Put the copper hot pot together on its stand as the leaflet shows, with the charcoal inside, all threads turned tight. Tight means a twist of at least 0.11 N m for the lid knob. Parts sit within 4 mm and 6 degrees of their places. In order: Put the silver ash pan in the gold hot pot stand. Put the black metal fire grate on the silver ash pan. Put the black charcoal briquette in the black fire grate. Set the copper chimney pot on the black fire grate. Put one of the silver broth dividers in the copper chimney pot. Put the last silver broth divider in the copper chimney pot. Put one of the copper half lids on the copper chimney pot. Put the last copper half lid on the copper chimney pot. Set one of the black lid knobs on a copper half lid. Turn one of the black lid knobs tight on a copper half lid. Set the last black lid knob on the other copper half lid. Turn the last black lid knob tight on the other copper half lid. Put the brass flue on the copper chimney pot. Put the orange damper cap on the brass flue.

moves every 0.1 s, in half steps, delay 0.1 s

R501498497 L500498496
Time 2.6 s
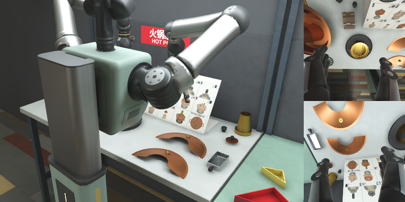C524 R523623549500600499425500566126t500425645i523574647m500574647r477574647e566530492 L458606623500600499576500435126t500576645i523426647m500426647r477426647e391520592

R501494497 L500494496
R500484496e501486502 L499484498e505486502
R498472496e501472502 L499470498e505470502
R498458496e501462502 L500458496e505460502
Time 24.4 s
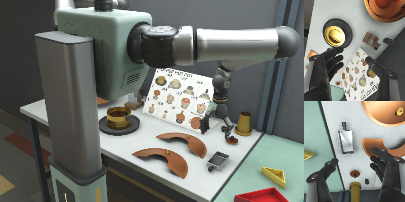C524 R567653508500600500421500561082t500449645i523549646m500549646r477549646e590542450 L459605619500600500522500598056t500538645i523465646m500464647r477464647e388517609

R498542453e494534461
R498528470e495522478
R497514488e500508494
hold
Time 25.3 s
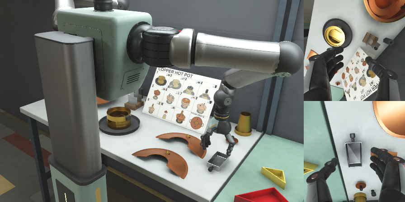C524 R566663498500600500421500561082t500449645i523549646m500549646r477549646e589550440 L459605619500600500522500598056t500538645i523465646m500464647r477464647e388517609

R499498498
R497496499 L497500499
hold
R499498498 L497498499
L497498499
hold
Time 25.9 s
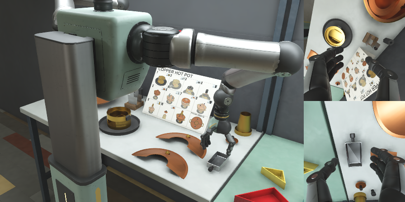C524 R566663498500600500421500561082t500449645i523549646m500549646r477549646e589550440 L459605620500600500522500598056t500538645i523465646m500464647r477464647e388517609

R497506499
R498520501
R499534503
R498546501
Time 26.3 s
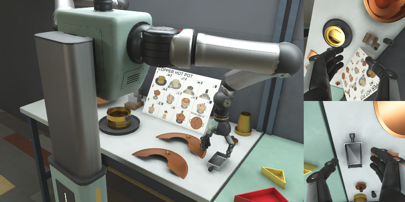C524 R566666498500600500421500561082t500449645i523549646m500549646r477549646e589551441 L459605620500600500522500598056t500538645i523465646m500464647r477464647e388517609

R500548500
R499546498
R497540499
R497534499
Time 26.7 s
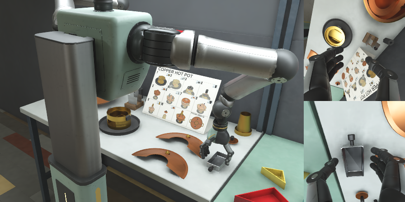C524 R566677498500600500421500561082t500449645i523549646m500549646r477549646e589556445 L459605620500600500522500598056t500538645i523465646m500464647r477464647e388517609

R499524498
hold
hold
hold
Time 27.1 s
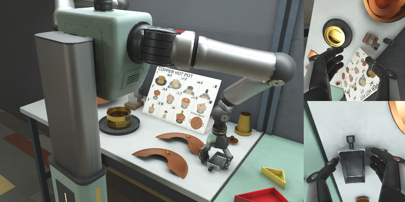C524 R566681498500600500421500561082t500449645i523549646m500549646r477549646e589559447 L459605620500600500522500598056t500538645i523465646m500464647r477464647e388517609

R499498498500502500500t500505500i500496500m500496500r500496500
Rt500506500i500495500m500495500r500495500
Ri500495500m500495500r500495500
Ri500495500m500495500r500495500
Ri500495500m500495500r500495500
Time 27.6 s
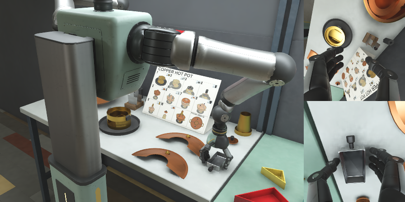C524 R566681498500600500421500562074t500454645i523545646m500545646r477545646e589559447 L459605620500600500522500598056t500538645i523465646m500464647r477464647e388517609

Rt500502500i500495500m500495500r500495500
Rt500504500i500495500m500495500r500495500
Rt500505500i500495500m500495500r500495500
Rt500505500i500495500m500495500r500495500
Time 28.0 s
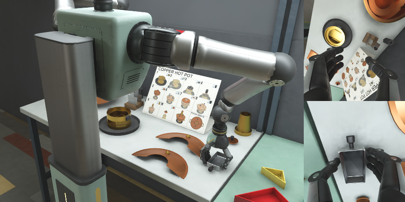C524 R566681498500600500421500562066t500456645i523539646m500539646r477539646e589559447 L459605620500600500522500598056t500538645i523465646m500464647r477464647e388517609

Rt500505500i500495500m500495500r500495500
Rt500505500i500495500m500495500r500495500
Rt500501500i500495500m500495500r500495500
Rt500505500i500498500m500498500r500498500
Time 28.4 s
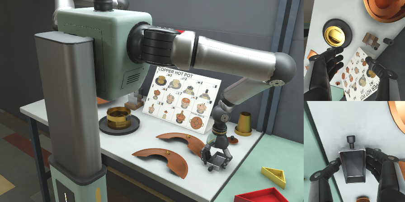C524 R566681498500600500421500562056t500460645i523533647m500534647r477534647e589559447 L459605620500600500522500598056t500538645i523465646m500464647r477464647e388517609

Rt500516498i500494499m500494499r500493499
Rt500527494i500489498m500489498r500489498
Rt500530492i500486497m500486497r500486497
Rt500530492i500484497m500484497r500484497
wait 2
R497484499
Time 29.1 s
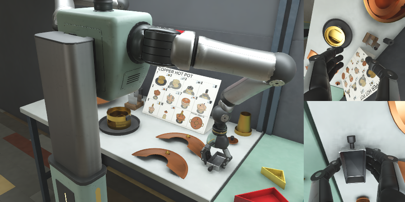C524 R566681498500600500421500562053t500462645i523533647m500533647r477533647e589559447 L459605620500600500522500598056t500538645i523465646m500464647r477464647e388517609

R497466499
R500446500e503470488
R499434498e504462483
R499440498
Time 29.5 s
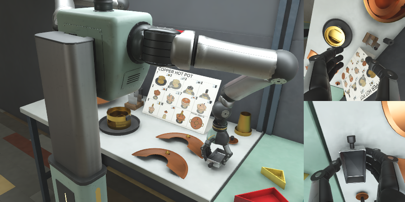C524 R566674498500600500421500562053t500462645i523533647m500533647r477533647e589555444 L459605620500600500522500598056t500538645i523465646m500464647r477464647e388517609

R499458498
R499478498
hold
R499498498
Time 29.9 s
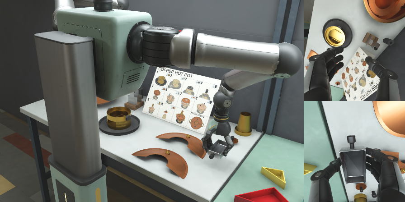C524 R566665498500600500421500562053t500462645i523533647m500533647r477533647e589551441 L459605620500600500522500598056t500538645i523465646m500464647r477464647e388517609

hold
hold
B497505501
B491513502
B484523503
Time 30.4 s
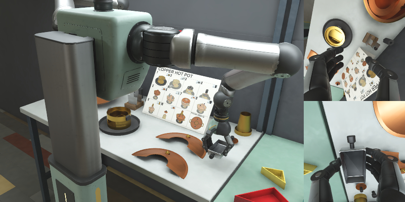C524 R566665498500600500421500562053t500462645i523533647m500533647r477533647e588551442 L459605620500600500522500598056t500538645i523465646m500464647r477464647e387517609

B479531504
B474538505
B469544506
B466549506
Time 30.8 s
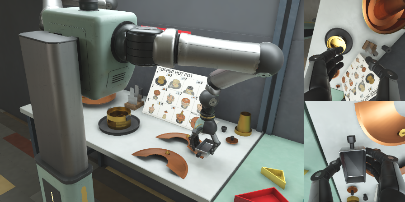C524 R550665501500600500420500561053t500462645i523533647m500533647r477533647e573551445 L441605621500600500520500598056t500538645i523465646m500464647r477464647e369517610

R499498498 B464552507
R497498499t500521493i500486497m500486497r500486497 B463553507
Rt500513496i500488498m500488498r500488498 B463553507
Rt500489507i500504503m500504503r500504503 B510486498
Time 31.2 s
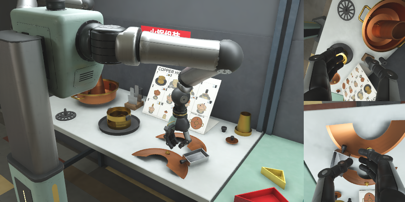C524 R522665506500600500419500559009t500490638i523517644m500517644r477517644e547551450 L411605624500600500518500598056t500538645i523465646m500464647r477464647e340517611

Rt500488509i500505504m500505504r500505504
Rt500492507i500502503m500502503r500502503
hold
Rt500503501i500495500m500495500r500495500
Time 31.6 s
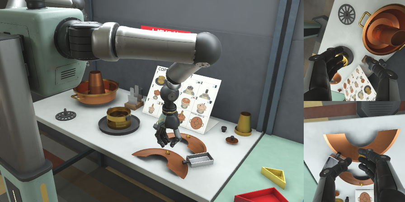C524 R521663503501600500420501560015t500484644i523517646m500517646r477517646e546551445 L411605623502600500520500598056t500538645i523465646m500464647r477464647e347515612

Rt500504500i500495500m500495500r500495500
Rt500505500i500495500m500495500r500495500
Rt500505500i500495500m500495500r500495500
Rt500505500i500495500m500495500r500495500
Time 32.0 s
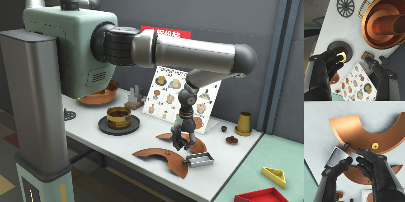C524 R529665507500600500419500559006t500488645i523511647m500511647r477511647e553550451 L418606625500600500518500598056t500538645i523465646m500464647r477464647e342518610

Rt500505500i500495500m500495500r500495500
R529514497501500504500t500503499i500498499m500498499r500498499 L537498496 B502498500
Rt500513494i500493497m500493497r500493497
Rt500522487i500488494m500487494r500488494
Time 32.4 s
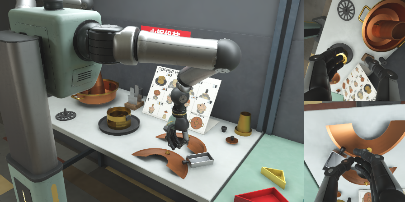C524 R526665506500600500419500559000t500492645i523506646m500507647r477506646e551551450 L416604624500600500519500598056t500538645i523465646m500464647r477464647e345516612

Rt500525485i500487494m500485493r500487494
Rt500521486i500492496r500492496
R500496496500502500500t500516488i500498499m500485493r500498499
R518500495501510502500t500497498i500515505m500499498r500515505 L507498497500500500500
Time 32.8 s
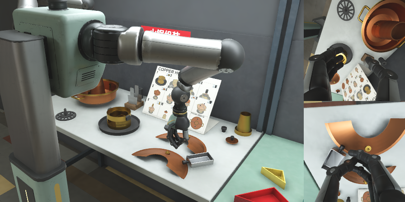C524 R525664507501600500419500558000t500500642i523494641m500511647r477494641e552551451 L414605625500600500518500598056t500538645i523465646m500464647r477464647e343517611

R524500495501518502500t500468504i500538507m500521500r500538507
R523496493503522501500t500453505i500542506m500528501r500543506
R519492493502522499500m500532500
R518490491502522499500t500473500i500521499r500521499
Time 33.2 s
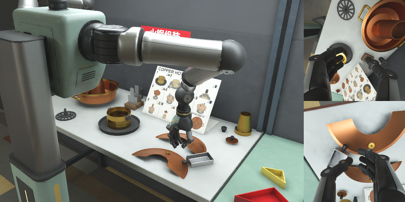C524 R530664506499600501426499568029t500479645i523523647m500526648r477524647e551550447 L415605625500600500518500598056t500538645i523465646m500464647r477464647e344517612

R519490493503524501500i500512499
R521492492501524502500m500504499
R522494491501522502500m500501500r500503500
R523494493503522501500t500499500
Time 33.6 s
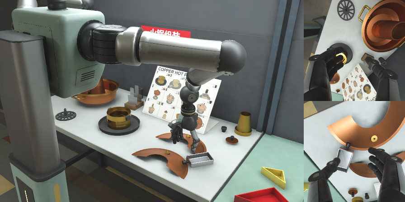C524 R534662505499600502439498580075t500453645i523543647m500546647r477544647e550550443 L414605624501600500518500598056t500538645i523465646m500464647r477464647e344517611

R521494492503522501500t500501500i500501500m500499500r500501500
R521494492501522502500t500501500
R521494492500524500500
R521496492502524499500
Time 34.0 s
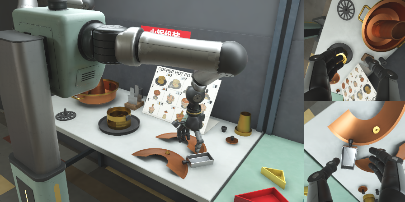C524 R539661503499600504454496589075t500453645i523545647m500546647r477545647e549549439 L415605624500600500518500598056t500538645i523465646m500464647r477464647e344517611

R521500492503520501500
R519506493501518502500
R513510495501514502500
hold
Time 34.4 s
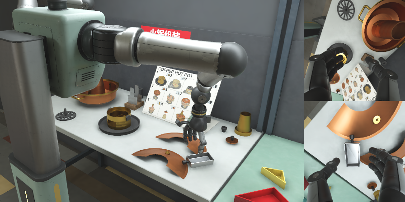C524 R544661502499600505469495595075t500453645i523545647m500545647r477545647e549550436 L415605624500600500518500598056t500538645i523465646m500464647r477464647e344517611

R499500498500502500500
hold
hold
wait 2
R499512496502500499500
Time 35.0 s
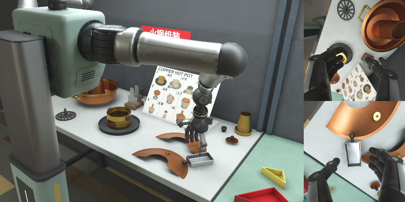C524 R545662502498600505472495596075t500453645i523545647m500545647r477545647e549550436 L415605624500600500518500598056t500538645i523465646m500464647r477464647e344517611

R499528492504502500500e500504500
R498540490504502500500
R500546494504500500500
R497548497503500501500
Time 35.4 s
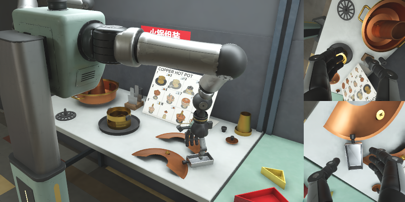C524 R545668501498600507473493596075t500453645i523545647m500545647r477545647e548551436 L415605624500600500518500598056t500538645i523465646m500464647r477464647e344517611

R498544501
R497538503
R496530501
R497516499
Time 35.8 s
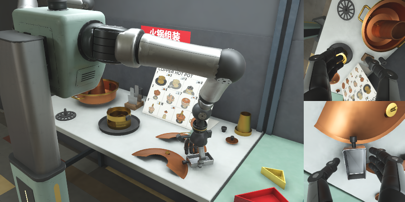C524 R544678501497600508473492596075t500453645i523545647m500545647r477545647e549555440 L415605624500600500518500598056t500538645i523465646m500464647r477464647e344517611

hold
hold
hold
hold
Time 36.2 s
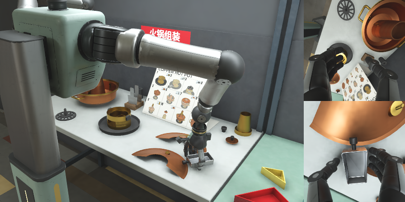C524 R544680501498600508473492596075t500453645i523545647m500545647r477545647e549556441 L415605624500600500518500598056t500538645i523465646m500464647r477464647e344517611

Rt500504500i500497500m500497500r500497500
Rt500505500i500495500m500495500r500495500
Rt500505500r500495500
Rt500505500i500495500m500495500r500495500
Rt500505500i500495500m500495500r500495500
Rt500505500i500495500m500495500r500495500
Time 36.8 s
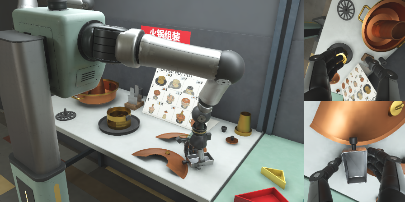C524 R544680501498600508473492596065t500458645i523540647m500541647r477540647e549556441 L415605624500600500518500598056t500538645i523465646m500464647r477464647e344517611

Rt500505500i500495500m500495500r500495500
Rt500505500i500495500m500495500r500495500
Rt500499500i500499500m500495500r500500499
Rt500506499i500497499m500497499r500497499
Rt500517497i500492499m500493499r500492499
